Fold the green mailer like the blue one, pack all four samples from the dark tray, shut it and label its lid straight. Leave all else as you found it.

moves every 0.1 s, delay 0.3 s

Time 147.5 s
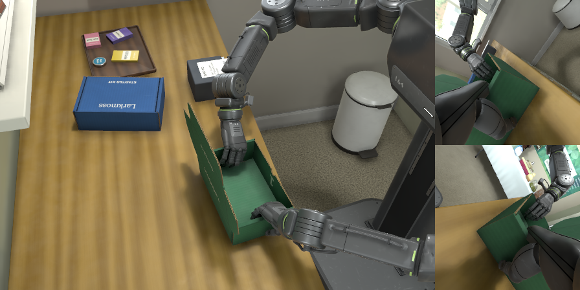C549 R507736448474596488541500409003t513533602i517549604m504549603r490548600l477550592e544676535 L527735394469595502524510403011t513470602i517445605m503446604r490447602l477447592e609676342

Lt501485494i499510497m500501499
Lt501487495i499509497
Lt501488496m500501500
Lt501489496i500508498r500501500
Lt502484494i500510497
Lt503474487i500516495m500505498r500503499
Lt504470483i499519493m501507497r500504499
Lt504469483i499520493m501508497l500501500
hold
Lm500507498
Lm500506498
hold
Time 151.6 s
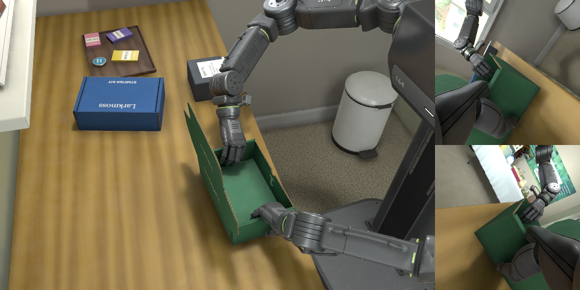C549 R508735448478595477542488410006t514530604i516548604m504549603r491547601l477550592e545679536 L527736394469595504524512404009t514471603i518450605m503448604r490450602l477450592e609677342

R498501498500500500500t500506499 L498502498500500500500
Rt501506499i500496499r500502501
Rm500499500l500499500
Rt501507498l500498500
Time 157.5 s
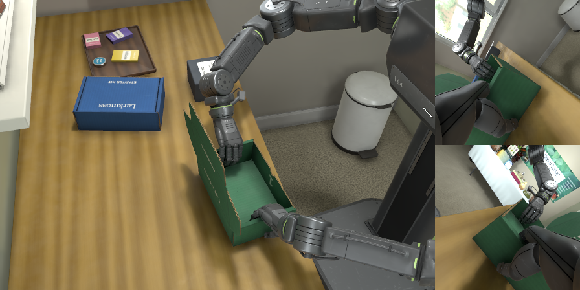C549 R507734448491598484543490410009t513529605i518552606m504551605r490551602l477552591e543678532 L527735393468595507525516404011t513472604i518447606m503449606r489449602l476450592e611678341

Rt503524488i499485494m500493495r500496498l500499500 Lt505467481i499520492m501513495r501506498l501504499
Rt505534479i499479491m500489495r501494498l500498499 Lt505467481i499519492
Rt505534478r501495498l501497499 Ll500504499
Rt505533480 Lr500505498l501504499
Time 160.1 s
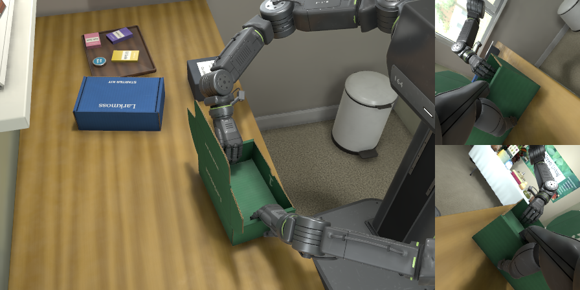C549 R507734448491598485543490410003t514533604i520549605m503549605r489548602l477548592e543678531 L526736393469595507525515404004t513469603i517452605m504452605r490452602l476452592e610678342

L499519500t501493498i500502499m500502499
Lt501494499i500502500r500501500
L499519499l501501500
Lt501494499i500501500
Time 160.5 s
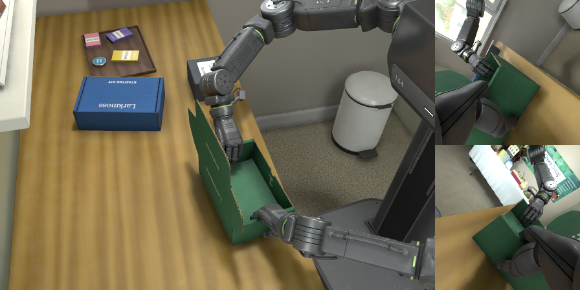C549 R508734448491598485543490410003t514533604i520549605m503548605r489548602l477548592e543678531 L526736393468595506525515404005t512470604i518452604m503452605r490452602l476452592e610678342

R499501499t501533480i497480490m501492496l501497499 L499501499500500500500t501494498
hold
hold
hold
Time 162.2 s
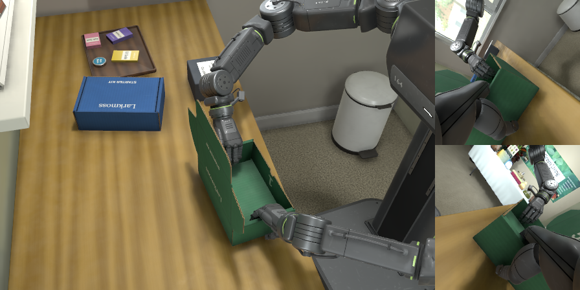C549 R507734448492598485543490410020t513524604i516557605m504556605r489555602l477556592e543678532 L527735393471595505525513404017t512476604i518446605m503446605r489446602l477445592e610677341

L500497501
hold
hold
hold
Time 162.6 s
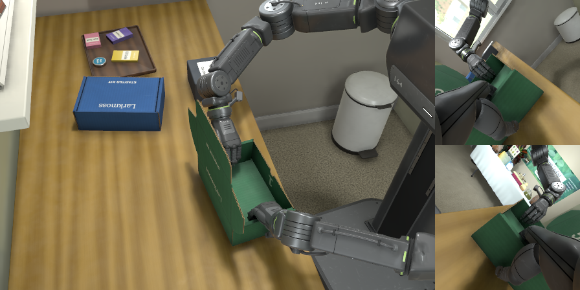C549 R506734448492598484545490411019t513523604i518555605m503555605r489556602l476557592e543678530 L527734393483598506525510404018t512476604i518445605m503445605r489444602l477443592e606676344

Rt499501500m500499500r500499500l500498500 Lt501499500m500502500r500502500l500501500
R501501500t499504500i500496500m500495500r500496500l500494500 L500500500t501496500i500504500m500505500r500506500l500505500
Lm500505500
R501501500500501500500t500504500i500496500m500495500r500496500l501494500 L500501500t500496500m500505500r500506500l500505500
Rt500504500i500496500m500495500r500495500l501494500 L500501500500501500500t500497500i500504500m500505500r500506500l500505500
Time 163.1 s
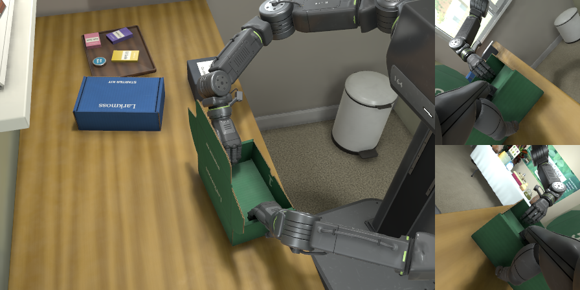C549 R506734448492598484545490411019t513523604i517555605m503555605r489556602l476557592e543678530 L527733393483598506525510404018t512476604i518445605m503445605r489445602l477443592e606676344

R501499501t500504500i500496500m500495500l500494500 L501499500t500497500i500504500m500506500r500506500l500505500
R501491501t500504500i500501500m500499500r500495500l500494500 L501492500t500496500i500504500m500500499l500505500
R503484501t500501500i500499500m501499500r500495500l500497500 L503484500t500499500i499500500m500502499r500502499l500505500e500490497
R513481500500502501500t501508497i500495498m501497498r500495500l501498499 L511481499500501500500t501492497i499504498m501504498r501504498
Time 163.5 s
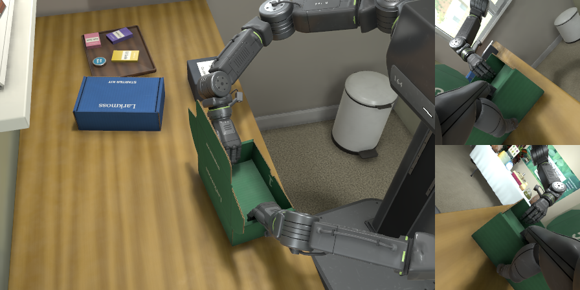C549 R506734447492598485544490411010t512528604i517551605m503550605r489551602l477549592e543679530 L526734393483598506525510404009t513472604i518449605m503451606r489452603l477449592e605676344

R523484501t502516494i500491497m501495498r501497499 L519483498500502500500t502484494i499508497m501507498r501505498
R521490501500502500500t503522491i499488496m500493497r501496498 L518490498t502478491i500511496m501507497
R512495501t502520491i499490496r501495498l501498499 L510495498500501500500t502479491l501502499
Ri499489496r500496498 L503499499m500508497r501505498
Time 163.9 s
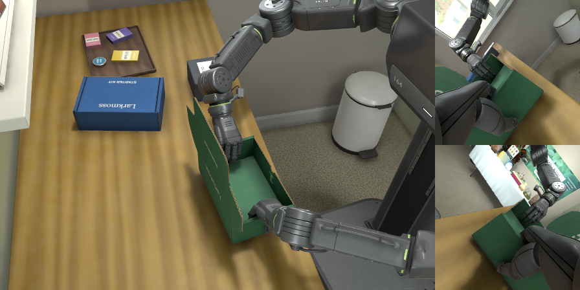C549 R508730447492598485543490410007t513529605i518550605m503548606r489547603l476546593e543677532 L527730393483598506524510403007t513471605i517451605m503452606r489454603l476454592e606673343

Li499510496
Rr501495498
Rr501496498
B501495503
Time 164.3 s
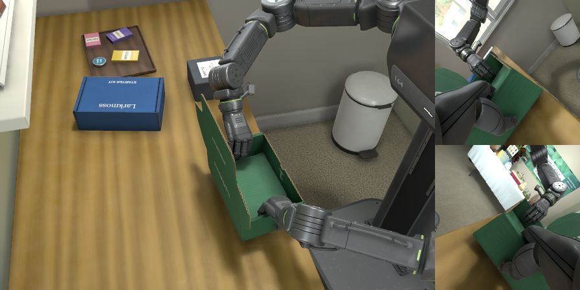C549 R513728447491598485542490410004t513531604i517548605m503548605r489547603l476546592e544675535 L532727392483598507522510403004t513469604i518452605m504453606r489454603l477454592e609672340

B501485509
B502475515
B504465520
B505456525
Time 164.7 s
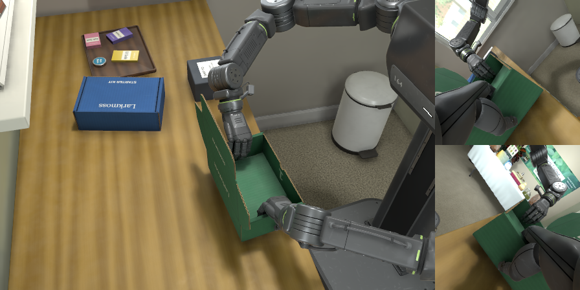C549 R513728447491599485542490410004t513531604i517548605m503547605r489546602l476546592e543675536 L532727392484598507522510403004t513469604i518452605m503453606r490454603l477454592e609672341

B506449530
B507443534
B508438536
Lt501480491l502502499 B508435538
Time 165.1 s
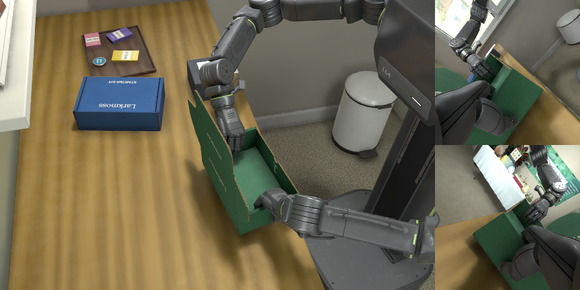C549 R508728453492599485548490413004t513531604i517548605m503548605r489547602l476546592e533675543 L529727399483598506528510404004t513469604i518452605m503453606r490454603l477454592e610672352

Rt501519492l500498500 B508434539
B508434539
B508436538
Lm500508496l501501500 B507439536
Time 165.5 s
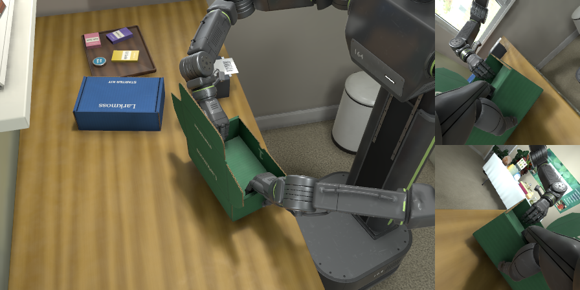C549 R499728460494599484556490418004t513531604i517548605m503547605r489546602l476546592e512675553 L525727409483598504536510407004t513469604i518452605m503453606r490454603l477454592e610672373

B506444532
B506451528
B505459524
B504468520
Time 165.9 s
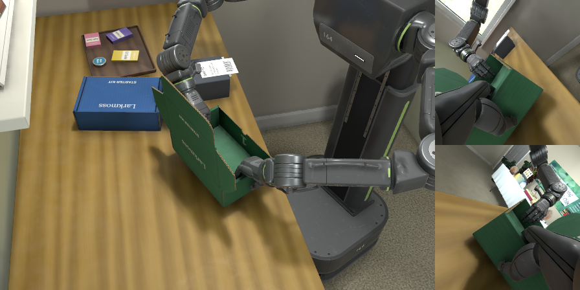C549 R485728470496598483566490426004t513531604i517548605m503547605r489547602l476546592e490675563 L518727422483598502548510413004t513469604i518452605m503453606r490454603l477454592e608672395

B502477514
B501487507
hold
hold
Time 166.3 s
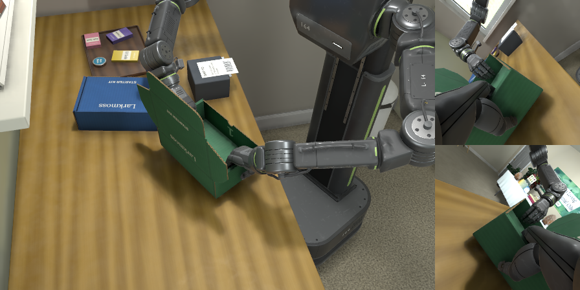C549 R476728475498598483571490431004t513531604i517548605m503548605r489547602l476546592e474675567 L513727430483598500555510417004t513469604i518452605m502453606r490454603l477454592e604672409

hold
hold
Rm501493497l501497499
hold
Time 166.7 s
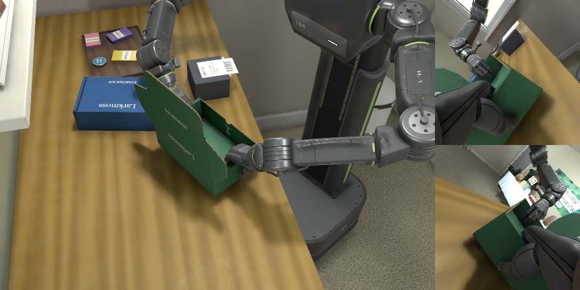C549 R475728475498598483572490432004t513531604i517548605m503548605r489547602l476546592e471675568 L512727431482598500556510418004t513469604i518452605m502453606r490454603l477454592e604672411

Lt501481492r500506497l500502499
hold
hold
R500508499 L500509500
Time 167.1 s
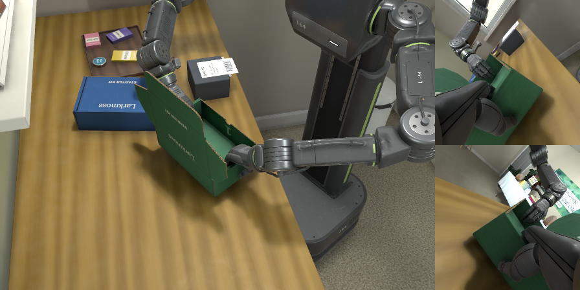C549 R475728475498599483572490432004t513531604i517548605m504547605r489546602l476546592e471675568 L512727431482598500556510418004t513469604i518452605m502453606r490454603l477454592e604672411

R499516499 L499519499
R499518499 L500520499
R500513500 L500514499
L501506500500500500500
hold
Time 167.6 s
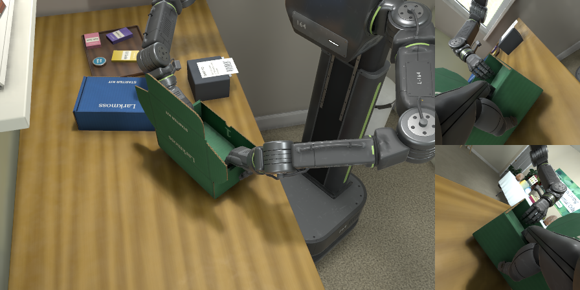C549 R475731475498599483572490432004t513531604i517548605m504547605r489546602l476546592e472677567 L512730430483598500556510418004t513469604i518452605m502453606r489454603l477454592e603674412

hold
hold
Rt500510497i500494498m500497499r500498499l501499500 Lt500490496i500505498m501504498r501502499l500501500
Rt499500500i500500501m500499500r500500501l500501500 Lt500499500i500500501m500500501r500500501l500499500
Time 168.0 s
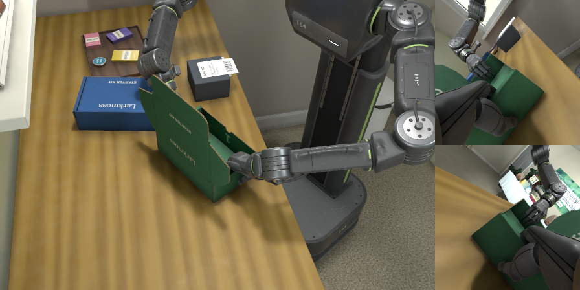C549 R475734474497598483572490432004t513531604i517548605m504547605r490546602l476546592e472678567 L512734430482598500555510417004t513470604i518452605m502454605r489455602l477454591e602675412

Rt500499500i500501500m500501500r500501500 Lt500501500i500499500m500499500r500499500
Rt500499500i500502500m500502500r500502500l500502500 Lt500501500i500498500m500498500r500498500l500498500
Rt500498499i500502499m500502499r500503499l500502500 Lt500502500i500498499m500498499r500497499l500498500
Rt500498500i500503500m500503500r500503500l500503500 Lt500503500i500497500m500497500l500497500
Rt500494500i500506500m500506500r500508500l500508499 Lt500506500i500493500m500492499r500492499l500492500
Rm500506500 Lt500505500r500492500l500491500
Ri500503500 Li500496500
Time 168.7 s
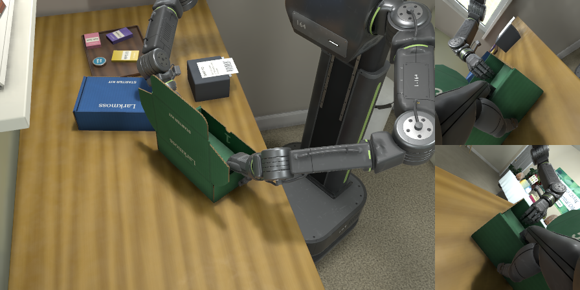C549 R474734474498598483572490431010t512528604i517551605m504550605r489549602l477548592e472679567 L512734430483598500556510418009t513472604i518449605m503451606r489452602l477452592e602676412

R501500500l500505500 Li500499500m501498500r501497500l500496500
R501488502501500499500t500496500i500504500m500504500r500505500l500507500 L501490501501500499500t500505500i500496500m501495500r501495500l500494500
R501466504502501497500t500494500i500506500m500506500r500506500l500508500 L503473502503500498500t500506500i500495500m501494500r501494500l500493500
R498449512503502496500 L505457503505500497500
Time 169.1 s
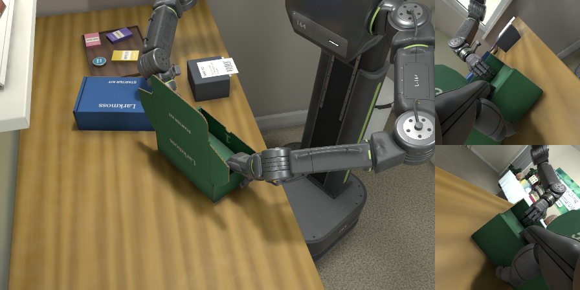C549 R474734475498598483572490431020t512523604i517556605m504556605r489556602l477555591e472678567 L512734430483598501556510418021t512477604i518443605m503444605r489444602l477444592e602676412

R493445521503504497500e494473518 L506450503505501496500r500497500e501476495
R486456531504507499500t500496500i500503500m500503500r500503500l500503500 L506457502505497495500t500503500i500497500m500498500r500497500l500497500e502479496
R480472538504510500500t500491500i500508500m500508500r500508500l501506500 L504470499504489494500
R475486544504513500500t500486500i500513500m500513500r500513500l501511500 L503480497504482494500
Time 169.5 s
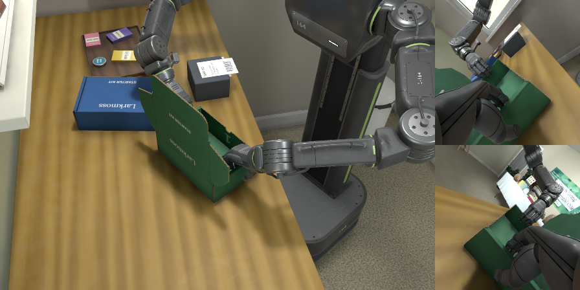C549 R474722477501599485570489430031t512518604i517562605m504561605r489562602l477563592e471675569 L513724431485599504556512418031t512482604i518439605m504438605r490438602l477436592e603673411

R471493549504514500500t500483500i500517500m500517500r500516500l500513498 L502485496504479494500
R468495554504514500500t500487500m500513500r500513500l500510498 L502485495504478494500
R467496556504514500500 L501485495504478494500
R466497556504514500500 L501484495503478495500
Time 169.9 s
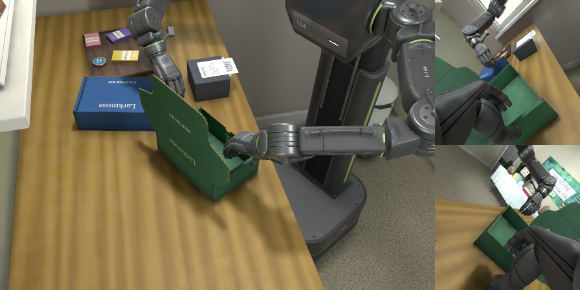C549 R467712491499599490560492421051t512508604i517571606m504571605r489571602l477573592e471667581 L515713430492599508568511428036t512485604i518436605m504437605r490436602l477434592e605666410

R466498556505514500500l499503499 L501483495503478495500e506485499
R466499556504514500500 L502482494503478495500e506484499
R466499556503514500500 L502482494504478495500e505483499
R467501556502514500500 L501481494504478495500
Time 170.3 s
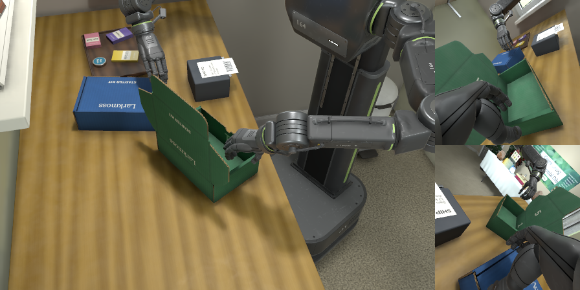C549 R455711512498600495545496411071t512497604i518581606m503581605r489582602l477580590e476664598 L515708428496599511586508450036t512485604i518436605m504436605r490436602l477434592e609662409

R467500556502514499500 L501480494504478494500
R467502556501514499500 L501480494504479495500
R467503556501514499500 L501479494506479497500
R469506553501514499500 L501478493507479500500
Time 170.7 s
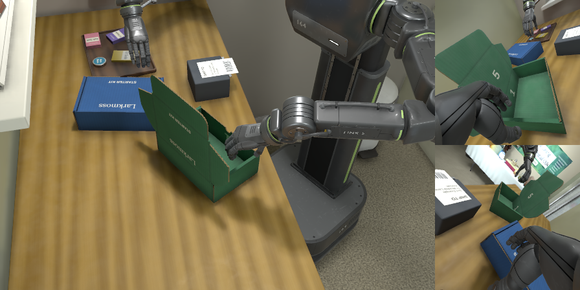C549 R444711530498600498531499405071t512497604i518581606m503581605r489582602l476582589e482661609 L515702426499599514596505473036t512485604i518436605m504436605r490436602l477434592e612655409

R471508549501514499500 L500477492508479502500
R476520541500512500500 L499476492508479502500
R480536534500509500500 L499475491508479502500e506489501
R487539523500506500500 L498474491508479502500e505486502
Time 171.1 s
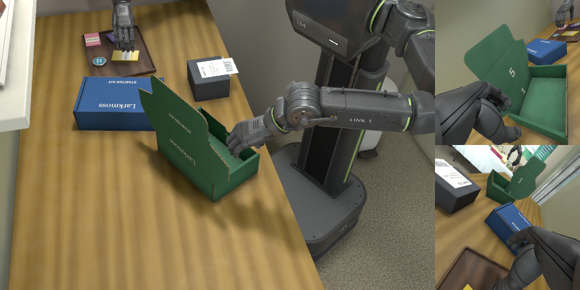C549 R431713553500600499511499401071t512497604i518581606m503581605r489582602l476582589e487659615 L515693424498598522600501503036t512485604i518436605m504436605r490436602l477434592e613651409

R493525512 L497473491509479503500e503487502
R499509504500501501500 L497472491509479503500e501489502
L497470491508479503500e500491501
R502499500 L498476493506483502500e499492501
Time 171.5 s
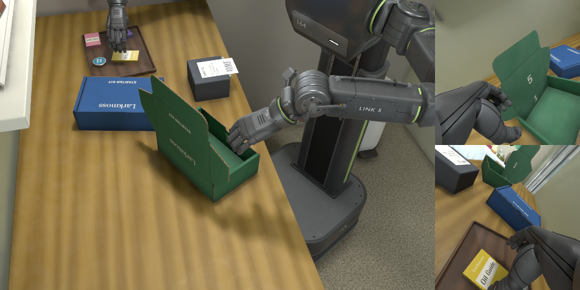C549 R424724565501600498500498400071t512497604i518581606m503581605r489582602l476582589e487660615 L513684421489595530595502530036t512485604i518436605m504436605r490436602l477434592e616647409

L499486496504490501500
hold
hold
hold
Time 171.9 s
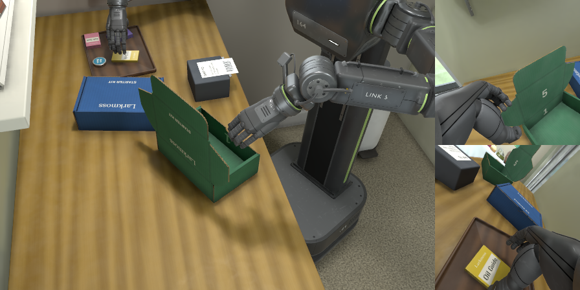C549 R424725566500600498499498400071t512497604i518581606m503581605r489582602l476582589e487661615 L512675418478591535585500552036t512485604i518436605m504436605r490436602l477434592e617644410

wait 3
R502498500 L502499500
hold
hold
L502499500
hold
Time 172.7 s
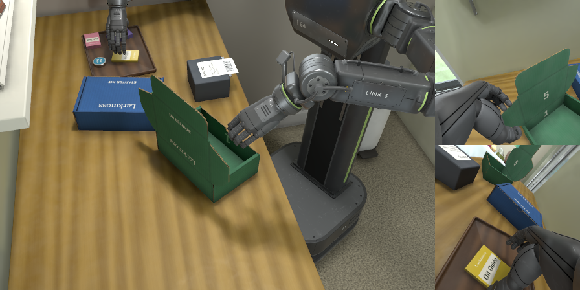C549 R424725565500600498500498400071t512497604i518581606m503581605r489582602l476582589e487661615 L511674418478591536585500553036t512485604i518436605m504436605r490436602l477434592e617643410

hold
R501514500
R500528500
R500532500
R500524500 L501500500
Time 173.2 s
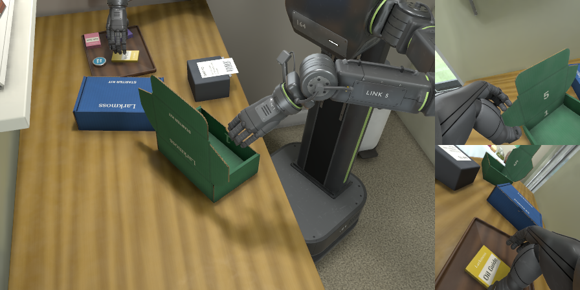C549 R424725565500600498499498400071t512497604i518581606m503581605r489582602l476582589e487661615 L512674418478591536585500553036t512485604i518436605m504436605r490436602l477434592e617643410

R501513500
hold
hold
Rt501504500i500498500m500498500r500498500l500498501
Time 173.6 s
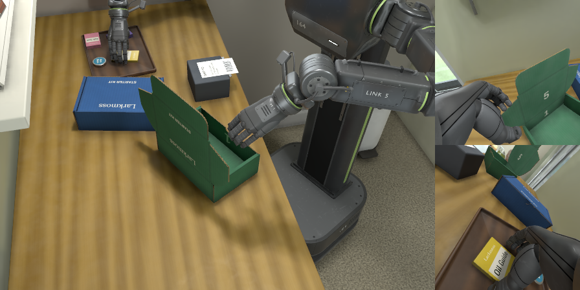C549 R423735565500600498500498400071t512497604i518581606m503581605r489582602l476582589e485665613 L511674418478591536585500553036t512485604i518436605m504436605r490436602l477434592e617643410

Rt501506500i500496500m500495500r500496500l500496502
Rr500495500
Rt500506500i500496500m500495500r500495500l501496502
Rt500507500i500496500m500495500r500495500l501495502
Ri500496500m500495500r500495500
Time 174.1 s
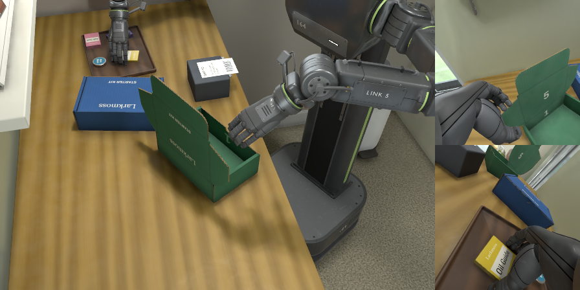C549 R423736565500600498500498400067t513500604i517579606m503580605r489580602l476581590e485665612 L512674418478591536585500553036t512485604i518436605m504436605r490436602l477434592e617643410

Rt500506500i500496500m500495500r500495500l500494501
Rt500506500i500496500m500495500r500495500
Rt500501501i500496500m500500499r500495500
Ri501500500m500501500r501500500l500497499
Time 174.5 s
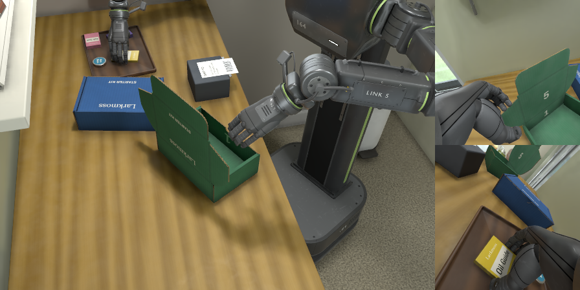C549 R423736566500600498500498400056t513505604i517574606m504573605r489574602l477575592e485665612 L512674418478591536585500553036t512485604i518436605m504436605r490436602l477434592e617643410

Rt500507500i500498500m500499500r501500500
Rt500514499i500496500m500496500r500499500
R501499501t501519498i499493500m500495500
R501494500t501517498m500495499
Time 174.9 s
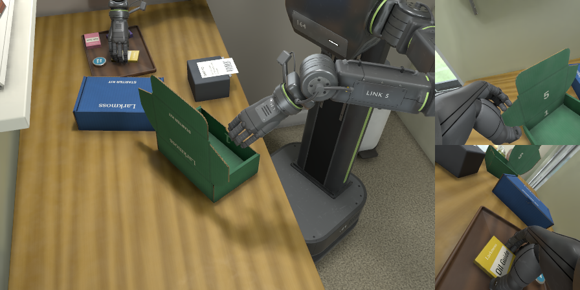C549 R423736565500600499500499400054t513505605i518572605m503572605r490571602l477569592e485665612 L512674418478591536585500553036t512485604i518436605m504436605r490436602l477434592e617643410

R501486500i500492499
R501471500m500494499
R502461500t500515498r500497500
R502468500
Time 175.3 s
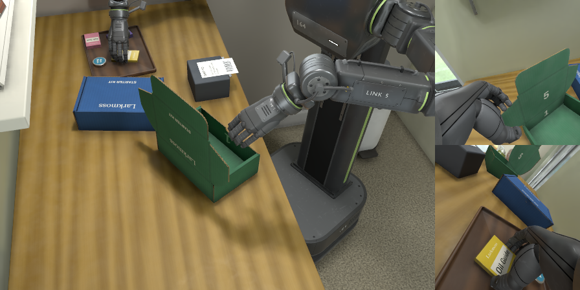C549 R423735566500600499500499400051t513508605i517572606m503572605r489572602l477568591e485665612 L511674418478591536585500553036t512485604i518436605m504436605r490436602l477434592e617643410

hold
R501495500
hold
hold
